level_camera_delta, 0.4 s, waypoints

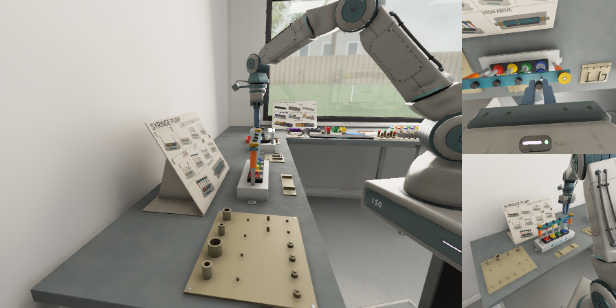R 104 117 887, 1 100 -1, 18 1 98, 15. Camera 338, 0 26 96, 100 1 0

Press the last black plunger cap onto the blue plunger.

R500502505500499500485
